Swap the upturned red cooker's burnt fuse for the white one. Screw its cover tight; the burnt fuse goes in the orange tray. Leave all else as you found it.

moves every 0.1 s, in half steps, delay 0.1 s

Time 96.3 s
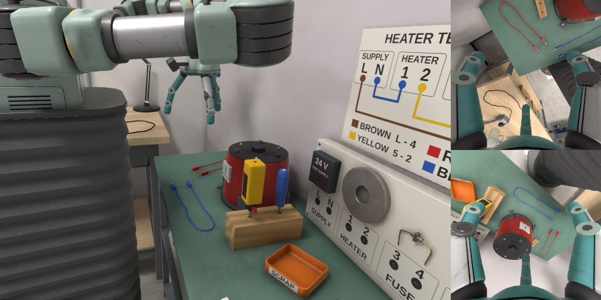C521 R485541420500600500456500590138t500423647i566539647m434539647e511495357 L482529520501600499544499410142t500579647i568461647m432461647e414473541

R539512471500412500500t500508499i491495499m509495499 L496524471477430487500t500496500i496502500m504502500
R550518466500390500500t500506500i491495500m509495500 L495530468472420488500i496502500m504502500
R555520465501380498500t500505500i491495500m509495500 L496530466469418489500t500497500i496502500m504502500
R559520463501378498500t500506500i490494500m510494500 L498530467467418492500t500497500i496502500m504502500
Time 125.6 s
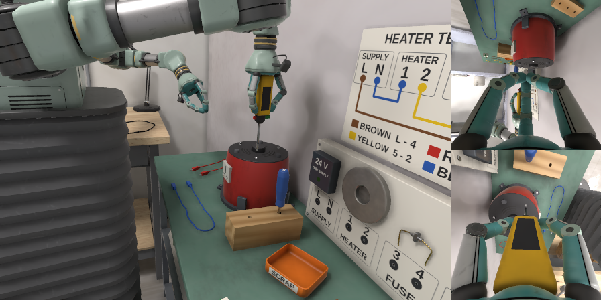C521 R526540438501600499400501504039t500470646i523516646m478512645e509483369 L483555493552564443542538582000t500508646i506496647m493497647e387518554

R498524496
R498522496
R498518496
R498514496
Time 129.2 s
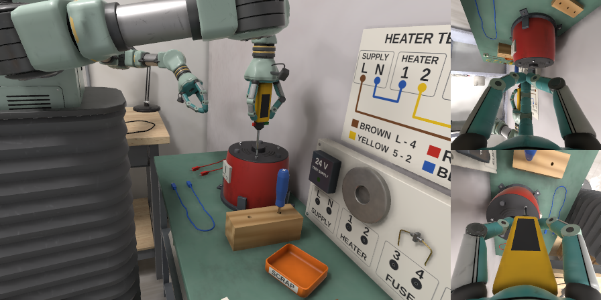C521 R526545438502600499400502504039t500470646i523516646m479512645e510487369 L483555492552564443542538582000t500508646i506496647m493497647e388518554

R499496494 Lt500510501i508495500m492496500
R499484494 Lt500523501i522487501m479489501
R498470496 Lt500526500i526484500m475486500
R496458492500494500500 Lt500520499i521488500m480488500
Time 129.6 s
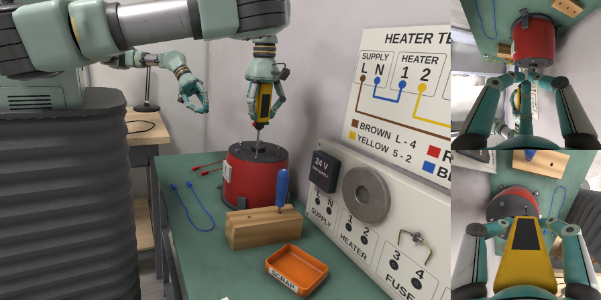C521 R526545437501600498400501504039t500470646i523516646m478512645e510486369 L483555493552564443542539582014t500517647i512493647m488494647e388518554

R494458481500484500500 Lt500510499i511494499
R489478452500452500500
R487506419500420500500 Li501500500m499499500
R485534393502392501500
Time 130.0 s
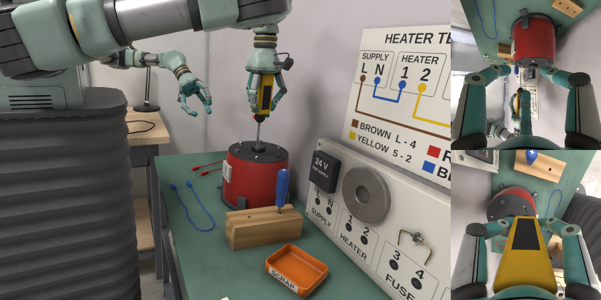C521 R525539434501600498400501492039t500470646i523516646m478512645e509482366 L483555493552564443542538582057t500536646i532481647m468482647e387518554

R484554381502380501500 Li499500500
R482568377502376501500 Lt500499500i499501500m501500500
R481574383500378500500
R483572404500398500500
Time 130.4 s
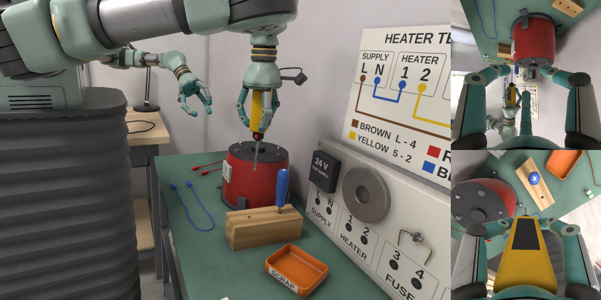C521 R523548414502600500431501427039t500470646i523516646m478512645e507485345 L483555492552564443542538582057t500537646i532481647m468482647e388518554

R488566429498422499500
R492554458498456499500
R495540482500480500500
R498520496500494500500
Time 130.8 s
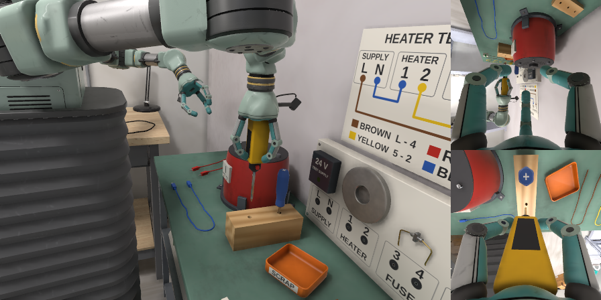C521 R520561399502600501478501402039t500470646i523516646m478512645e504491331 L483555492552564444542538582056t500536646i532482647m469482647e388518554

hold
hold
hold
hold
hold
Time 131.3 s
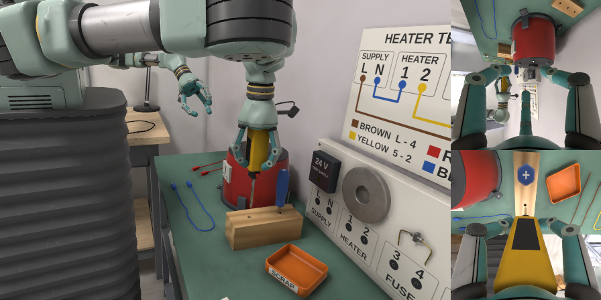C521 R520564399502600501481501402039t500470646i523516646m478512645e504493330 L483555492552564443542538582056t500536646i532482647m469482647e388518554

R497496501 L497498501
L496498502
hold
hold
hold
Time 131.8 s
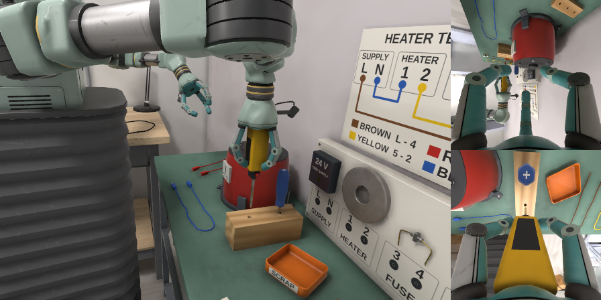C521 R520565399502600501481501402039t500470646i523516646m478512645e504493331 L483555493552564444542538582056t500536646i532482647m469482647e387518554

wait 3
R497508501
R496522499
R497532498
R497532498
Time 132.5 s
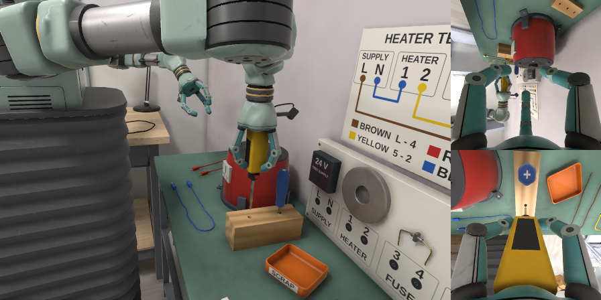C521 R520567399502600501481501402039t500470646i523516646m478512645e505494331 L483555493552564444542538582056t500536646i532482647m469482647e387518554

R498530499
R498528499
R497528498
R497532498
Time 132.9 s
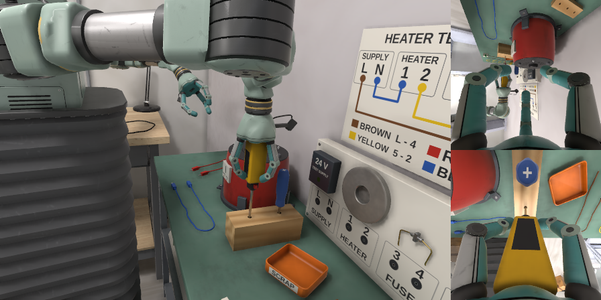C521 R520573399502600501481501402039t500470646i523516646m478512645e505498331 L483555493552564444542538582056t500536646i532482647m469482647e387518554

R497546498
R498554499
R498550499
R498534499
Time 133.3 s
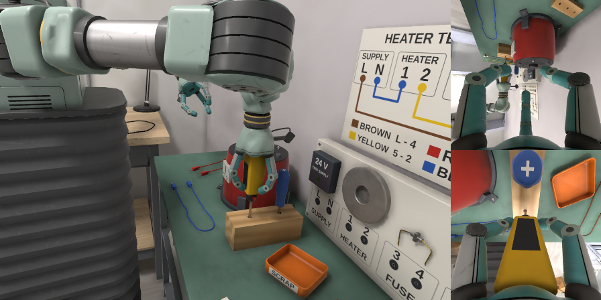C521 R520582399502600501481501402039t500470646i523516646m478512645e506502332 L483555493552564443542538582056t500536646i532482647m469482647e387518554

hold
R497502498
hold
hold
